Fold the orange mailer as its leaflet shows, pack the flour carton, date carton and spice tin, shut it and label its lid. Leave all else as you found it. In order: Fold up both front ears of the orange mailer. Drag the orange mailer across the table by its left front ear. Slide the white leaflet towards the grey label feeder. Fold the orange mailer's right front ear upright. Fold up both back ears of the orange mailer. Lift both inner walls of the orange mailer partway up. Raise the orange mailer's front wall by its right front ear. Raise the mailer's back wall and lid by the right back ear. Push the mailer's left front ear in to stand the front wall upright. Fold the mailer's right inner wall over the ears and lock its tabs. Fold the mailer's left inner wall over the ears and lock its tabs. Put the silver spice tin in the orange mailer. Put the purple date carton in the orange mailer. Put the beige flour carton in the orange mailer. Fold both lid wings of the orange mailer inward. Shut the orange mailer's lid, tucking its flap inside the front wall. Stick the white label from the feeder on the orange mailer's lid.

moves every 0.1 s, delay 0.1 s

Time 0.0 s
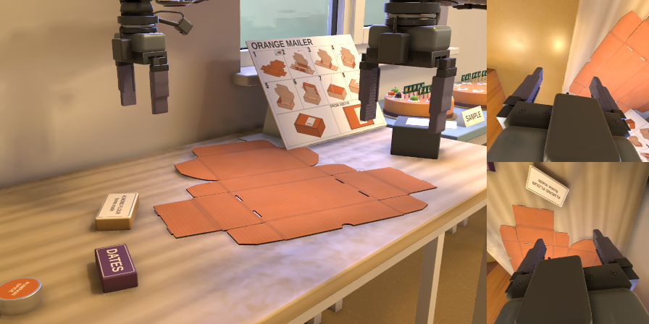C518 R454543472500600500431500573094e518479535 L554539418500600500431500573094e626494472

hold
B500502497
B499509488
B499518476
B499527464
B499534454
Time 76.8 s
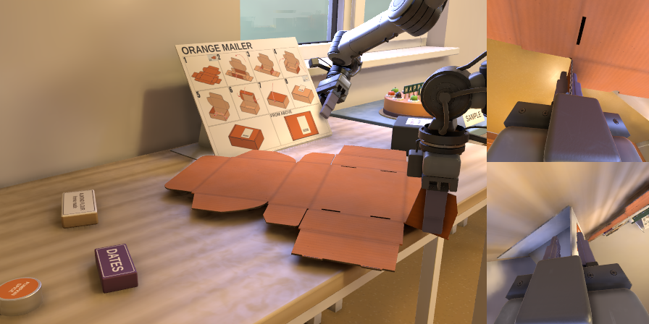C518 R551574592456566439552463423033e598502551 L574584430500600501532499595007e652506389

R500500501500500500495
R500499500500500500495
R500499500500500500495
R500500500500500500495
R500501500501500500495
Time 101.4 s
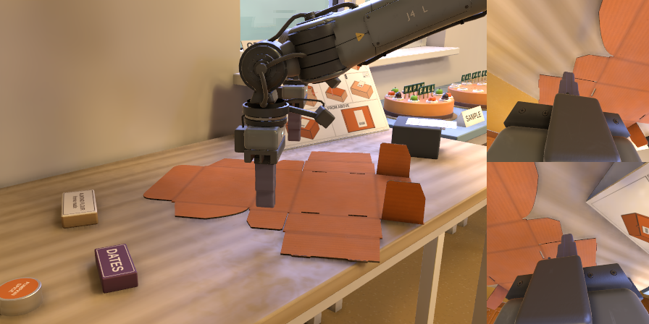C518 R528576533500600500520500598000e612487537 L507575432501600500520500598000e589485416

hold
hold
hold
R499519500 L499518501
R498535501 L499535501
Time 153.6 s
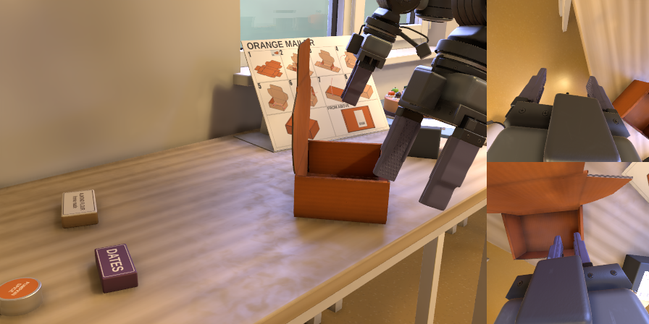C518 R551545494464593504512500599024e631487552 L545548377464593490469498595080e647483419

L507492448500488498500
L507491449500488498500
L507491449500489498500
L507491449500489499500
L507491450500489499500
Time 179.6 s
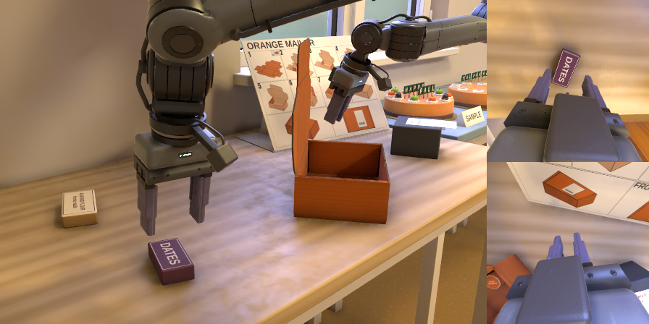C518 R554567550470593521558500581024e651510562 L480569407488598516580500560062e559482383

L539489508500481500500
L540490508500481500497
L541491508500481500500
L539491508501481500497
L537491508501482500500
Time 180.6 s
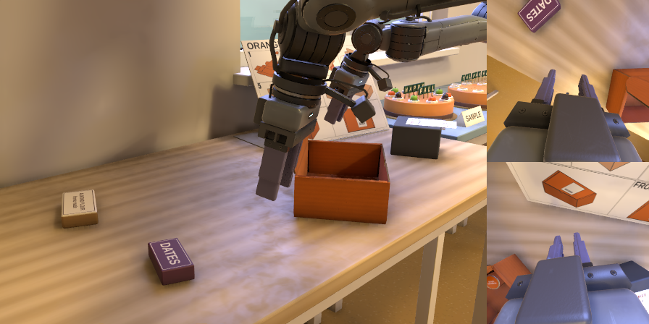C518 R554567550470593521558500581024e651510562 L510561413481598508541500591047e595483388

hold
L500501500500500500497
L500500500
L500500500500501500497
hold
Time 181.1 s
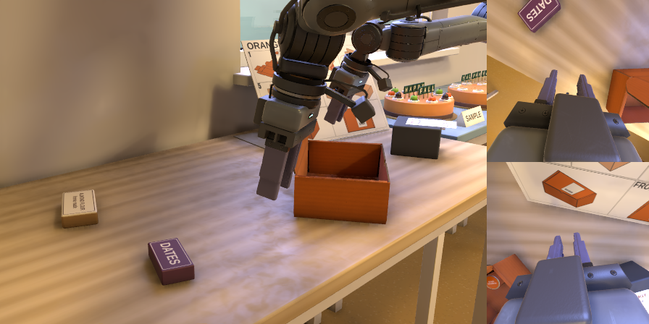C518 R554567550470593521558500581024e651510562 L510561413480598508541500591038e595483388

L500500500500500499497 B499499500
B493492499
L500500500500500500497 B483481497
B473470495
L504502501500500500497 B468463494
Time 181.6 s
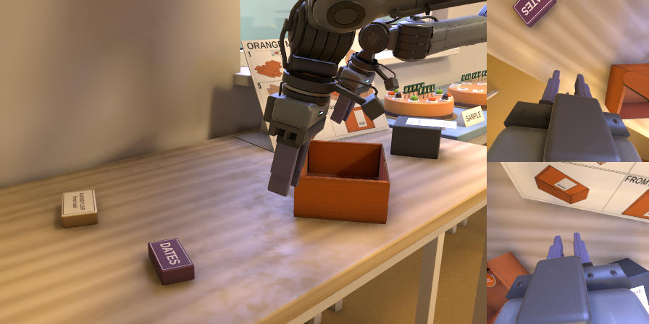C518 R560567551470593522558500581024e656510563 L516560415481598508541500591032e599483388

B468464495
L499500500500500500497 B473470496
B483481497
L497499499500500501497
L496499500
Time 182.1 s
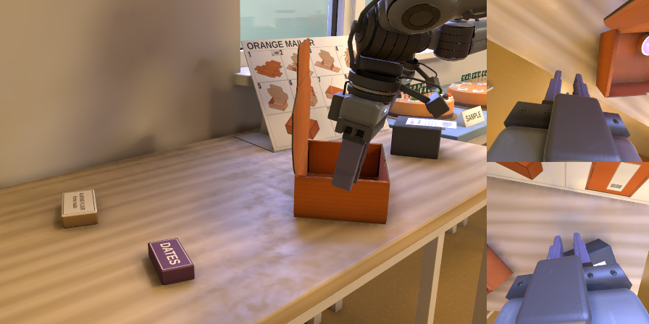C518 R583567557471593522560500580024e681510566 L537561421481598509543500590023e620483394

L497499499500500500497
hold
L502501501500500500497
hold
L500500500500500500497
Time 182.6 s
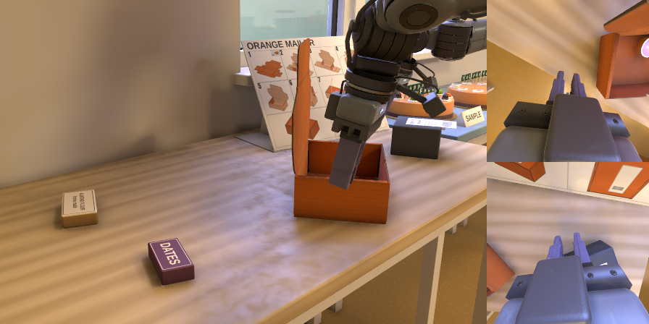C518 R582567556471593522560500580024e680510566 L535561421481598509543500590017e619483394

hold
L500500500500500500497
hold
L500500500500500500497
hold
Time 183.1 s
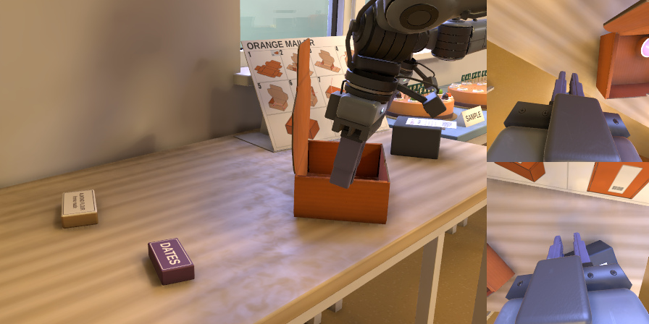C518 R582567556471593522560500580024e680510566 L535561421481598509543500590007e620483394

L500500500500500500497
L500500501
L504500518500498500500
L510499540500496500500
L513499552500495500500
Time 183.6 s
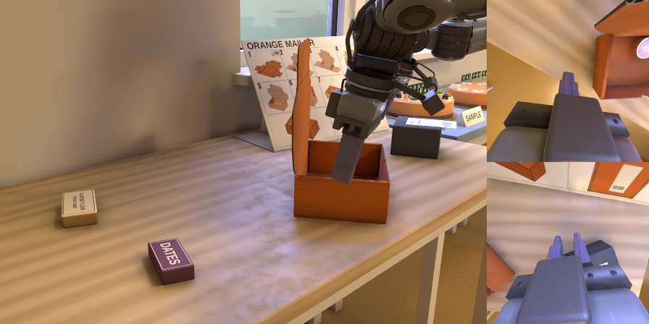C518 R582567556471593522560500580024e680510566 L537561429481598508540500592000e620485396

L512499553500495500500
L512499552500495500500
L513499552501494500500
L513499553501494500500
L513499553500495500500
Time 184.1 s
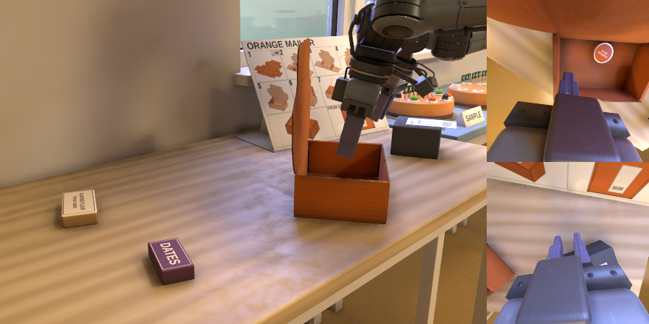C518 R582567556471593522560500580024e680510566 L544560458480598506530500595000e622495409

L512498552500495500500
L512499552500495499500
L512499550500495500500
L511499547501495500500
L508500531
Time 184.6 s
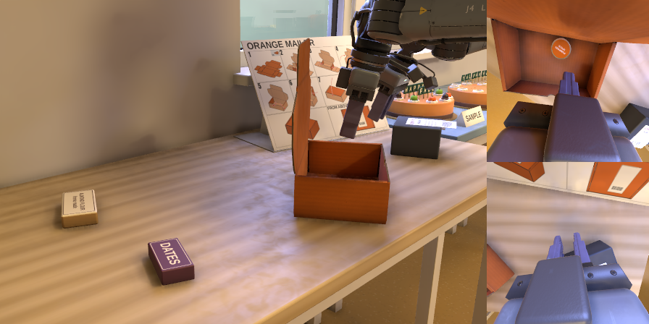C518 R582567557471593522560500580024e680510566 L550559484479598504522501598000e614499412

L505500516
L502500504500500500500
hold
hold
hold
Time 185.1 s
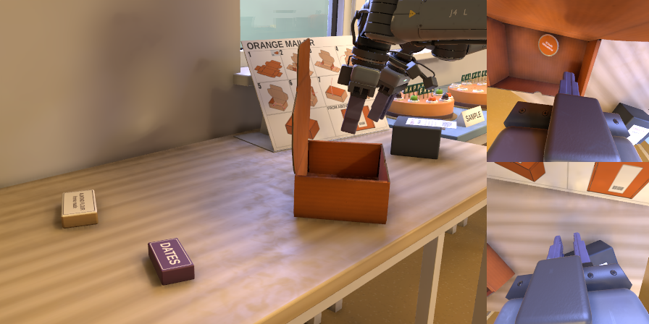C518 R582567556471593522560500580024e680510566 L551559490479598504520500598000e607501413

L494501477501502501540
L489501454501504502540e514481472
L488501444500506502540e511475466
L488501446501506502540e505469462
L487501447501505502540e501464459
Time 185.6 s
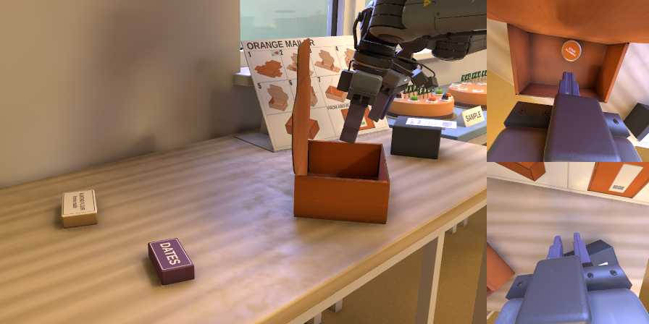C518 R582567556471593522560500580024e680510566 L547560471478597506526500596006e611494404

L487501447500505502540
L487501447500506503540
L488501447501506503529
L487501447501505502500e515475485
L485501448501506502500e523492501
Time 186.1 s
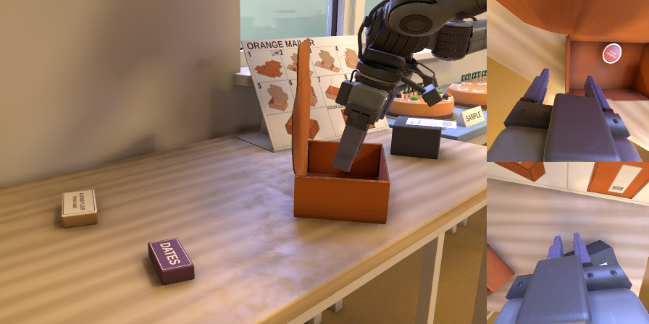C518 R582567556471593522560500580024e680510566 L541560442474596511537500593071e614475385

L483503449500508502500e521506510
L481505450500510502500e510514513
L474506454500513501500e491512506
L469508459500516501500e471502493
L465509462500518500500e459495486
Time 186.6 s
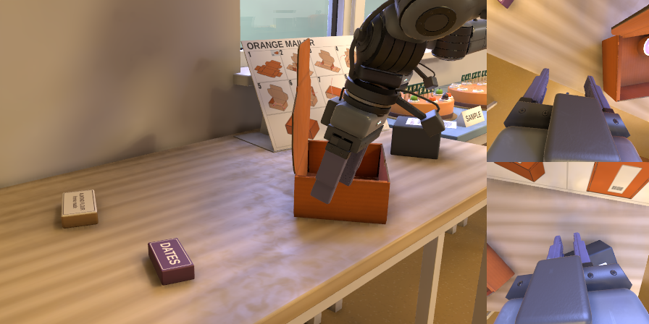C518 R582567556471593522560500580024e680510566 L529563415474595517554500584071e619476388

L465509464500518500500e453493486
L465510467500519500500
L466511467499519500500
L466510467499518500500
L470508470499516500500
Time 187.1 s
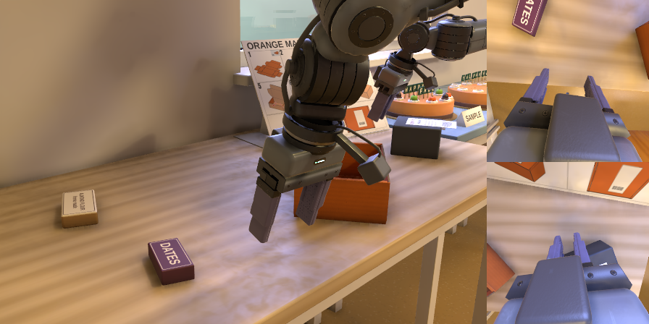C518 R582567556471593522560500580024e680510566 L509569394483595526582499557071e587471381

L481505480499510500500
L493502491500504500500
L500502497500501500500
hold
hold
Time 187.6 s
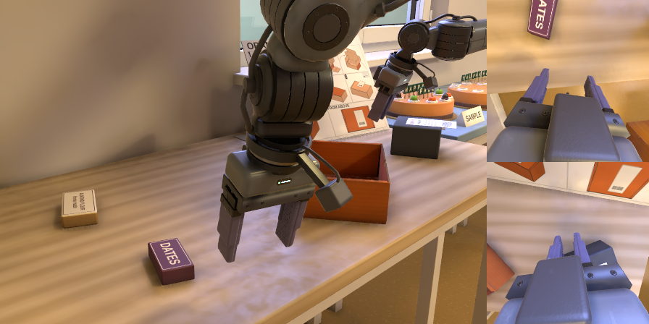C518 R582567556471593522560500580024e680510566 L503570388485595527588500548071e577469381

hold
B501501499
B508507490
B519516475
B528523463
B529524461
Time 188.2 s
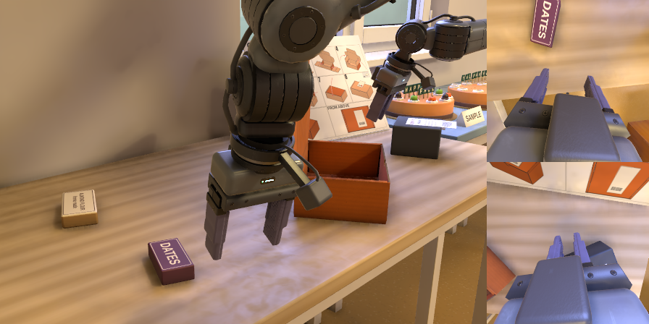C518 R580567558472593523562500578024e677510565 L496571393486595528589500545071e569469383

B522518469
B510508486
hold
hold
hold
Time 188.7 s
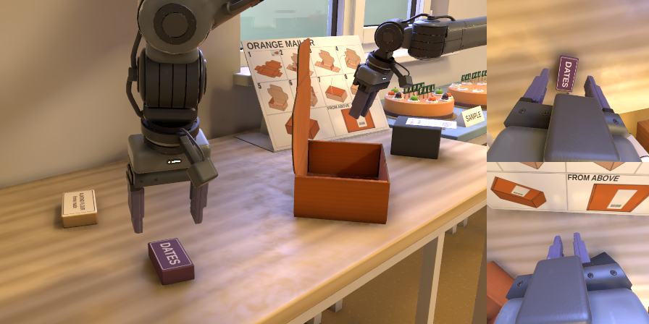C518 R573567563474593525569500572024e671510561 L475570406489595529593500537071e547469390

hold
hold
hold
L498523500
L496543500
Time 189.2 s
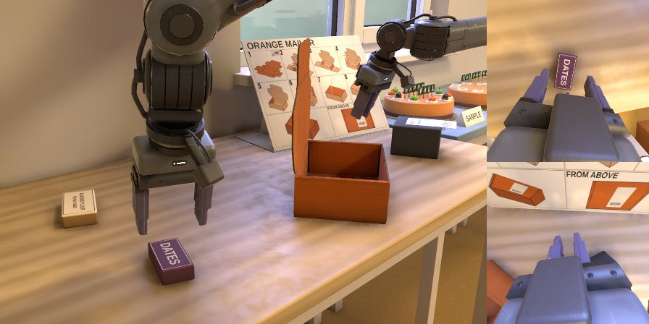C518 R573567563474593525569500572024e671510561 L475570406488595529593500537071e548469390

L498537501
L499520500
L500508498
hold
hold
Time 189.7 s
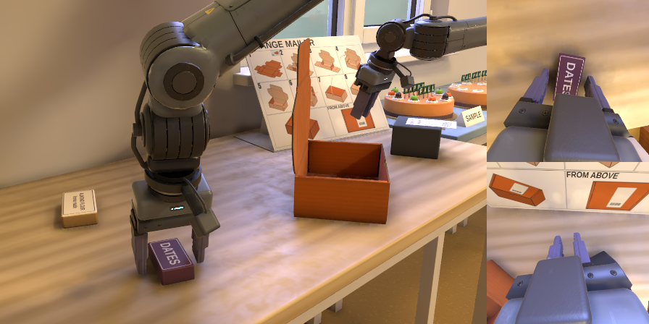C518 R573567563474593525569500572024e671510561 L474585405488595529593500537071e541475398

L500500501500500500497
hold
hold
hold
L500500500500500500497
L500500500500500500497
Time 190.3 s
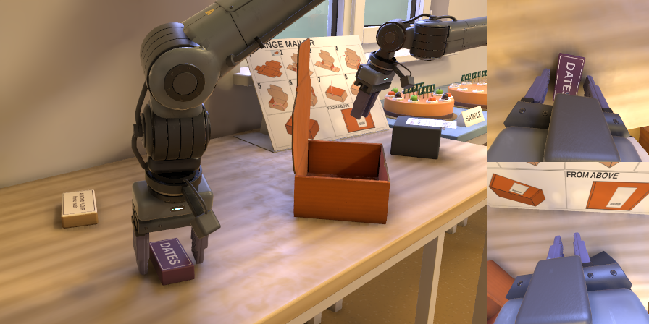C518 R573567563474593525569500572024e671510561 L474585406488595529593500537068e541475398

hold
L500500500500500500497
hold
L500500500500500500497
hold
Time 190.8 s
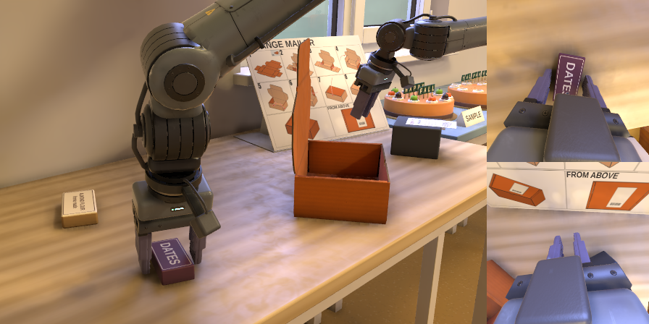C518 R573567563474593525569500572024e671510561 L474585406488595529593500537059e541475398

L500500500500500500497
hold
L500500500500500500497
hold
L500500500500500500497
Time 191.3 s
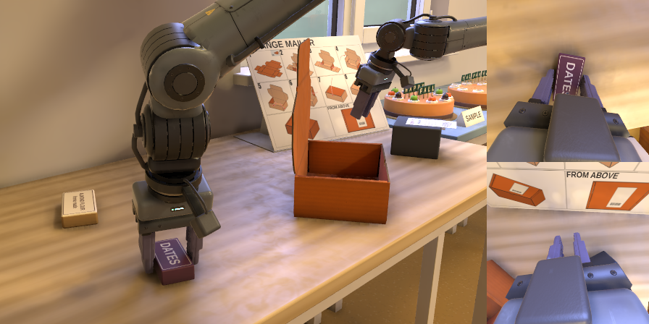C518 R573567563474593525569500572024e671510561 L474585406488595529593500537053e541475398

hold
L500500500500500500497
hold
L500500500500500500497
hold
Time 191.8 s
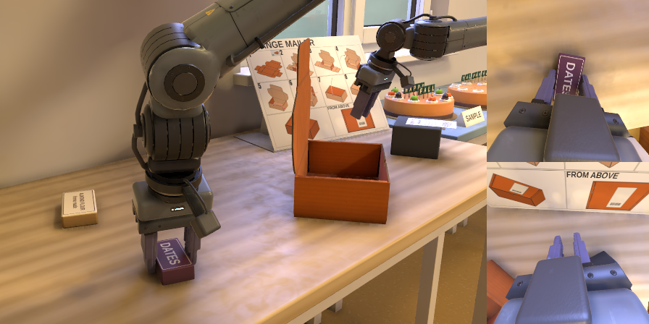C518 R573567563474593525569500572024e671510561 L474585406488595529593500537045e541475398

L500500500500500500497
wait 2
L500498500500500500497
L500488500
L500477499
L500472499
L500475500
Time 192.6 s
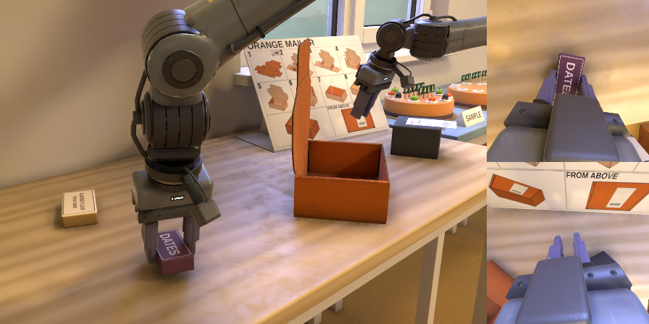C518 R573567563474593525569500572024e671510561 L474580406488595529593500537044e543473395

L500484500
hold
L499498501
L499499501
hold
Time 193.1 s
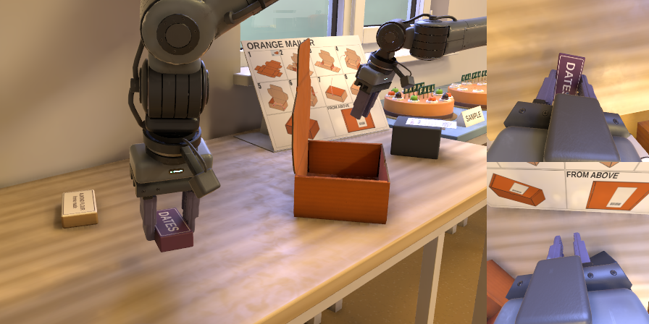C518 R573567563474593525569500572024e671510561 L474573406488595529593500537044e545469391

hold
B500500501
B498500511
B495501528
B491501545
B489501555
